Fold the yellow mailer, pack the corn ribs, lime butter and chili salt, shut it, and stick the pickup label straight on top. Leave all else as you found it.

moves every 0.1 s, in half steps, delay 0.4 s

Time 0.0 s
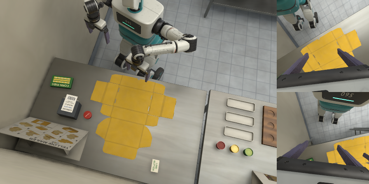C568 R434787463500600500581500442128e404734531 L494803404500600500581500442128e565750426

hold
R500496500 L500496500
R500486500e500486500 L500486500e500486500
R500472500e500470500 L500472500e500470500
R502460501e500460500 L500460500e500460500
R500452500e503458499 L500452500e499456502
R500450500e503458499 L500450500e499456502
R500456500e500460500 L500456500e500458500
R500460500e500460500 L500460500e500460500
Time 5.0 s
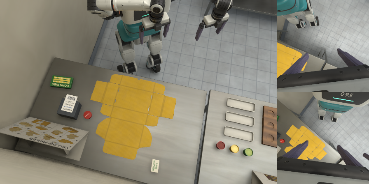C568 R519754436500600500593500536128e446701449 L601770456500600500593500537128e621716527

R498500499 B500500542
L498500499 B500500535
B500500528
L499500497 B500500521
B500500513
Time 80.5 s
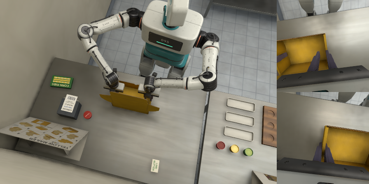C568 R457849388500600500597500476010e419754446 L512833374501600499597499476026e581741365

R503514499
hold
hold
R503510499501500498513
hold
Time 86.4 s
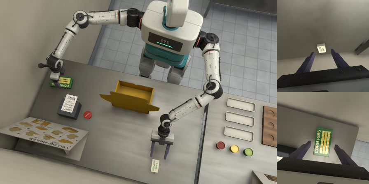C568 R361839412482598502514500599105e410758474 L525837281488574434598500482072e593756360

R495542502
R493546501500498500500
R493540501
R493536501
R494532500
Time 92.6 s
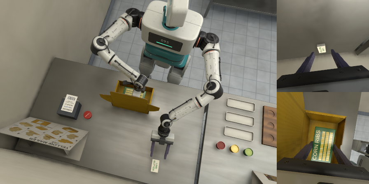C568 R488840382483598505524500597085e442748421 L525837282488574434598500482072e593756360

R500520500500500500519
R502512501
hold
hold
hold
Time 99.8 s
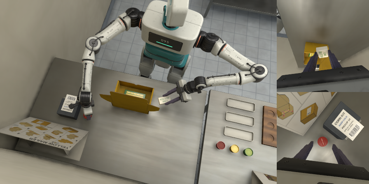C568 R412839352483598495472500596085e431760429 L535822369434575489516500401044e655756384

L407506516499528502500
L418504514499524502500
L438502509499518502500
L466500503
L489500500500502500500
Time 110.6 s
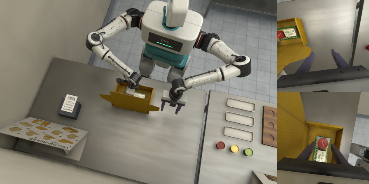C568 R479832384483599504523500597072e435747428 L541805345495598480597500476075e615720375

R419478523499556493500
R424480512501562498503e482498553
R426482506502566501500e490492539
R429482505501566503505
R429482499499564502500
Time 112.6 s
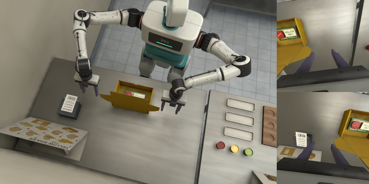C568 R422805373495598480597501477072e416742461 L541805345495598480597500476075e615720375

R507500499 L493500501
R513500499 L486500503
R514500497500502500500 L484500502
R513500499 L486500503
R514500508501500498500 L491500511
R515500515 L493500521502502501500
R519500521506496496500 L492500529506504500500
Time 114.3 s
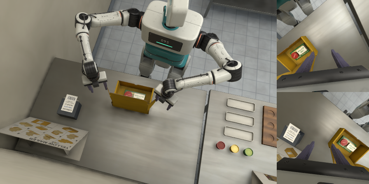C568 R436805379500600498596500529075e419741455 L531805356499600498571499430074e606724371

R535500478498430499500e514502476 L458500496499572502500
R536500480498428499500e514502476 L460500498499572502500
R535500482500428500500e514504478 L461500501499572502500
R535500484500428500500e513504479 L461500505500572500500
R535500489498430499482e509506482 L463500506500570500482
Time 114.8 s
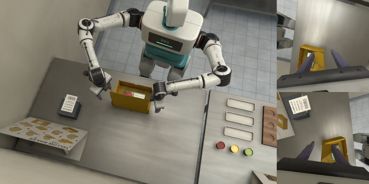C568 R445805373500600501553500585075e423741445 L520805354501600500508500400074e594730368

R532500491498432499500e508504486 L466500508499568502500
R531500493500438500471e510502487 L470500509499562502471
R526500500500462500500e506500492 L478500511500538500500
R520500504501490498487 L484502513500510500488
R516500502499514497500 L488500508499486502500
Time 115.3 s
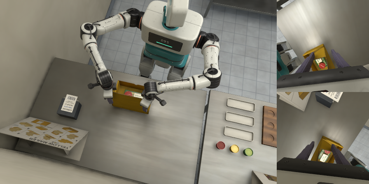C568 R455805368500600500487500599075e427742439 L510805355501600501442501418073e584734367

R514500497498528499490 L490500504499472502490
R511500494500534500487 L487500499500466500490
R508500492500536500484 L488500497500464500490
R506500492500536500500 L489500495500464500486
R506500490501536498500 L492500494500466500500
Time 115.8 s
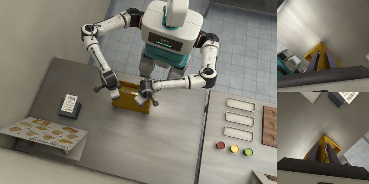C568 R460805368500600500470500596028e429742437 L505805357500600500430500429027e579736368

R507500488499538497500e510492491 L490500494499462502500e491492507
R505500487498538499494e509492493 L490500492499462502494
R501500492499524502495e506494496 L494500493500476500494
R502500496500508500518 L495500496500492500517
hold
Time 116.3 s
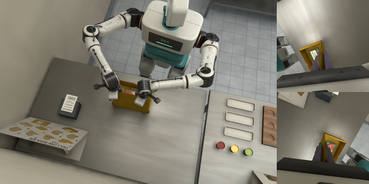C568 R462805366500600501504499600012e431742434 L502805356501600500457500410012e576736369

hold
hold
hold
R500500500498502499497 L500500500
R500500500500502500509
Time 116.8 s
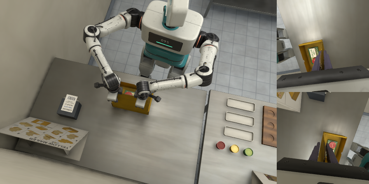C568 R462805365500600501518499598027e432740433 L501805355501600500471500404008e574734370

R499500497500500500500
R499500497
R500500500
R499500502500500500526 L502500501500498500524
R495500511500506500500 L510500508500494500500
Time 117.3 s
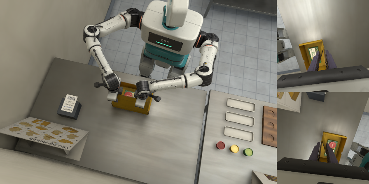C568 R462805365500600500519500598026e432740433 L501805355501600500471500404026e574734370

R490500524500510500516 L520500515499490502537
R481498525500508500500 L531500513
R474498522500504500503 L536498506500498500519
R464496520 L541496500
R455494520 L549494497
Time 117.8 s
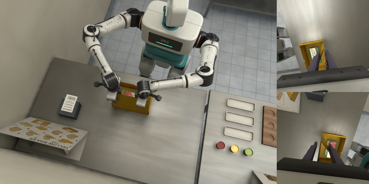C568 R462805366500600500522500598060e431740434 L503805357500600500474500403036e576734369

R444488520 L562494496e562490496
R439478518500500500505e481494535 L573500502503500503500e581492497
R455446514497500501500e492478529 L573520528505500515500
R478412506495500502505e503468519 L565538557507500525500
R491392501492500503500e511462511 L546544573507500525500
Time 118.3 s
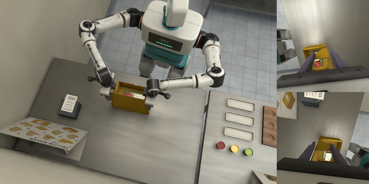C568 R452804373500600500524500597066e425741442 L515804357500600500476499403066e588732367

R499390497492500503505e518456503 L522546576506500518500
R514404488492506503500e526456494 L499546575504500510500
R531420476491512501500e533460483 L485544572504500506500
R552450463491518501500 L481544572
R569480453490524498504 L480540570501500503500
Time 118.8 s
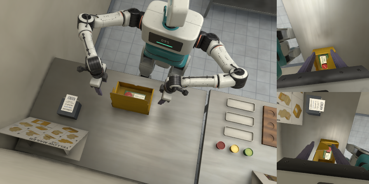C568 R443782375499600495524505597081e424735448 L531812370482598503476499403066e616735367

R577496450490528498500 L482536560
R577500450490528498500e543482464 L485528548
R577500450490526498500 L491516527502500501500
R575498451490526498504
R563500457490522498500 L500500500
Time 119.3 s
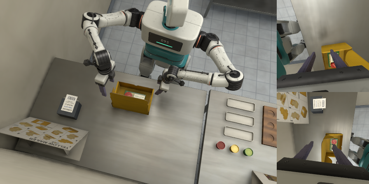C568 R456767366497599487540513591085e433726443 L526824390477597505477499403066e612737365

R548500468493516497500
R524500484496508498500
R508500497
R500500500
hold
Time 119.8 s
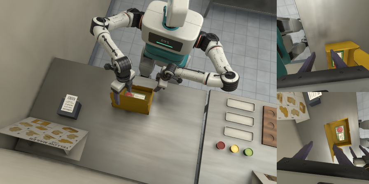C568 R476767353495598479560520577089e446722432 L525827395477597505477500403066e607738364

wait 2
R496504488 L499520493
R495508476 L496540488
R497514477 L497542492
R496518488e501502498 L499534497
R498522495 L502520501
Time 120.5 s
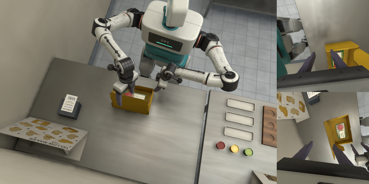C568 R478767352495597478562520576089e448722430 L525827395477597505477500403066e607738364

R499522497
R500520504 L502518501503500497500
R503512519498500499500
R505514524497500501500
R505518524
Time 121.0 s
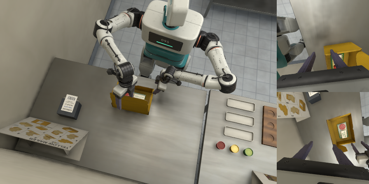C568 R477771348494597478562520576089e449724428 L524834393476597504477498403066e605742363

R505520524497500501500
R503522523
R504522521497498503500
R504524521494498504500
R506530526492498503500e477496529
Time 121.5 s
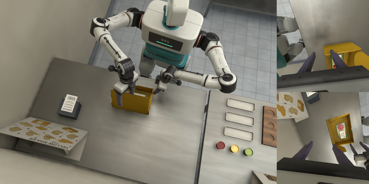C568 R479772353495597477562522575088e445723432 L524834393475597503477497403066e605742363

R507538531491498505500
R509546530491496507500
R509548525491494507500
R509546521491490507500
R508548516495488507500
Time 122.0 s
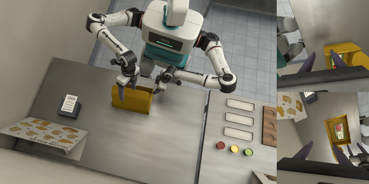C568 R481774362495596472561525575088e439722438 L524834393475597503477497403066e606742363

R507550509500486506500
R506552502507486505500
R497552501514484504500e501516483
R491552501519482501495e501518481
R491550501523482501500
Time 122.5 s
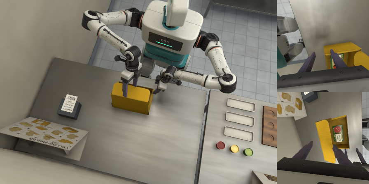C568 R483784369492593465554534577089e433724443 L524834393475597503477497403066e606742363

R498550504524480499489
R510546506519478501500
R520542510512480503491
R524540514506484500500
R522540520504488500496
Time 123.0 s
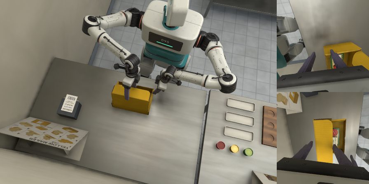C568 R484797371495597477540523589089e433730438 L524834393475597503477497403066e606742363

R518542525502494501500
R517550531501498498500e492510503
R516556535499500497500e491510505
R516564539499500497500
R516572539501500498500
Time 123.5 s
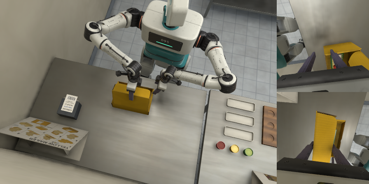C568 R487807374496599486524515596077e435734434 L524834393475597503477497403066e605742363

R515576541505500498496
R515576543519500495500
R512572544535500493496
R508552538546500489500
R506526528547500487504
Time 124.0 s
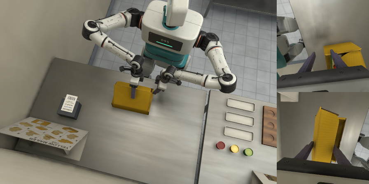C568 R490817380493595470522531593082e432735436 L524834393475597503477497403066e606742363

R505518526543500490500
R506518522536500491500
R505520515525500493500e509516484
R502522510514500497500
R500516506
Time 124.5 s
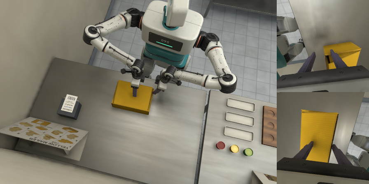C568 R492829389498599489523511597085e432742433 L524834393475597503477497403065e606742363

hold
hold
R497480503 L502490501e498490504
R493456497503500499496 L498464495503500493489e497476507
R478450469492498499500 L482444480495500491500e480464511
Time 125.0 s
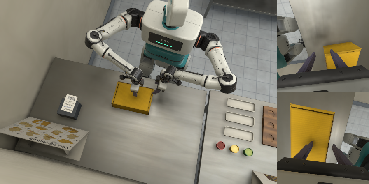C568 R493833392502600507523493597085e434745429 L524834393475597503477497403066e606742363

R461460447482494501491 L471440464486500486473e455456514
R446470428476490501500 L459442446480498481500e431452519
R437476416471488501495 L452444437476498479491e418454525
R433478412469488502500 L458452446479498483500e429466525
R433478410469488502496 L469464461486498488500e449478520
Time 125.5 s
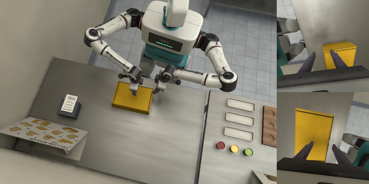C568 R491825389502600505522494597084e432742432 L523827391479598502477497403056e604737365

R433480410470488500500 L485482479492498492500
R433484410470488500500 L495496491496500498500
R433492410467488501500e482522517
R433496410467488501497e486522512
R432502409467488501500e489530506 L502500501
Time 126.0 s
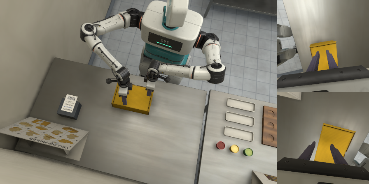C568 R474818367502598479511520597066e427743439 L512813377495599485477484404030e586727370

R432508409467488501500e490538502
R433512410467488501500e493546497
R435516410467488501500e499546493
R437516411467490501500
R442514415470490500500
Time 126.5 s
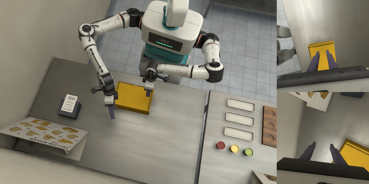C568 R455816341506588452500548588063e422749442 L511812376496599483477483404030e585726371

R452510433476492501500
R465510453482494501500
R483504473489498500500
hold
R501500498
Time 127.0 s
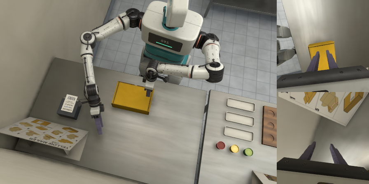C568 R437819317512571430490571570063e423763438 L511812376496599483477483404030e585727371

hold
B500500499
B498500492
B494500477
R498498504 L497500501 B490500461
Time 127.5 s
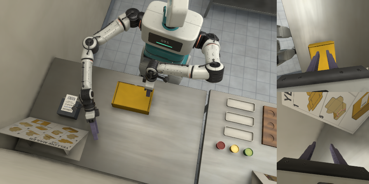C568 R433820310514565425489576564063e425769436 L511812376496599483477483404030e585727371

R496498505 B487501448
L498500504 B485501439
R499500502 B484501434
B483501433
B484501436
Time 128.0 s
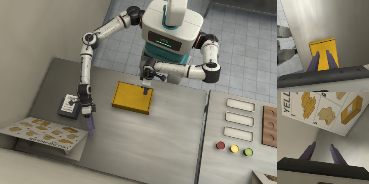C568 R423821321508565424493576564063e424769446 L506812380495599484471483406030e579727371

B486501443
B489501454
R502502496 B492500468
B496500484
R502502494 L502500496
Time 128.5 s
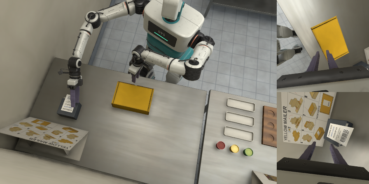C568 R393821365489564424509576564063e426769486 L489812402491599485448483416030e557727374

hold
hold
L499500502
hold
hold
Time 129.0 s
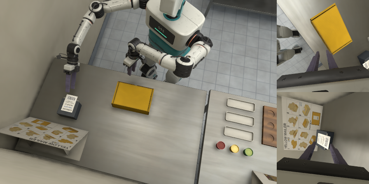C568 R385821384482564426516577562063e430769502 L484812412490598486440483422030e549727377

R501502498
R499516493
R497530486
R497534481500498500500
R494530482
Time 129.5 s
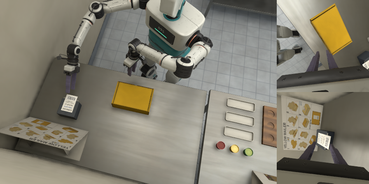C568 R385821383482565426516576563063e430769501 L484812411490599486440483422030e549727377

R496526483
R495520481
R494518478
R495518481
R498510488
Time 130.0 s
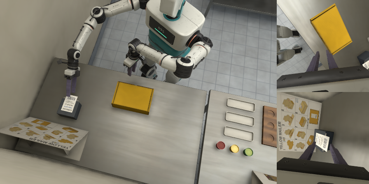C568 R384828379483565426515576563063e432774496 L484812411490599486440483422030e549727377

hold
hold
R498500499499500502460
R498500499499500502460
R500500500500500500460
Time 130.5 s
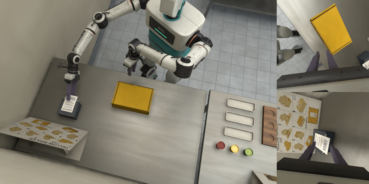C568 R384832375483565426515576563063e435778488 L484812411490599486440483422030e549727377

hold
R500500500
R499496497497500501460
R499498491497500501477
hold
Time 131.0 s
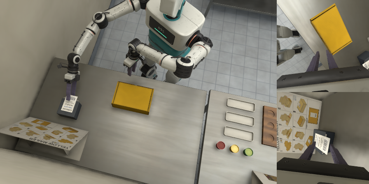C568 R383832375482564426515577563053e435778488 L484812411490599486440483422030e549727377

R499500502500500500500
hold
hold
hold
hold
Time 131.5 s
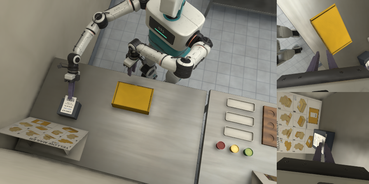C568 R384832375482564425515577562001e435778488 L484812411490599486440483422030e549727377

R499498502 L510498465500492500495
R500484500 L519496428501484503488
R498470495 L528494401503478503500
R498462490 L533494390501474503489e570506462
R498460488 L532494386501474503500e569506468
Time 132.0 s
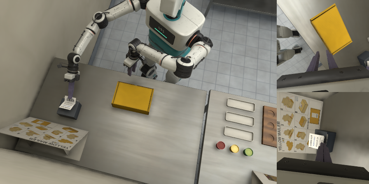C568 R383831374482563424515578561000e435778489 L484812411490599486440483422030e549727377

R498454488 L532494386501474503496e566512471
R500442489 L531494387499474502500e560514475
R509432493 L529494393499476502495e551514480
R539446501 L524494415499480502500e538512486
R573468506e479456552 L519496439499486502500e527508492
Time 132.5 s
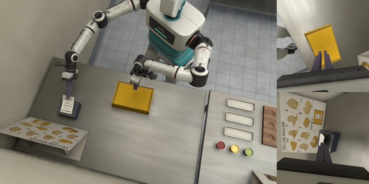C568 R383822373482564425515577562000e435773486 L493810382490599486460483410004e567729366

R600486509 L509498467500492500500
R612496512 L503498488
R618500512
R619500510
R619500510
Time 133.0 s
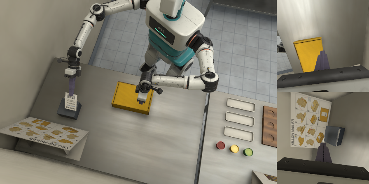C568 R394809372481564426515577562000e433763492 L499809358491598485478483404000e580733361

R617502510e503482497
R617502510
R619500510
R619500510
R617502510
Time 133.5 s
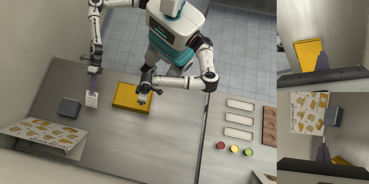C568 R427808376481564425514577562000e431754500 L500809358491598485478483404000e580733361

R614502508
R609502508e521492448
R601506507
R591510505
R575510503
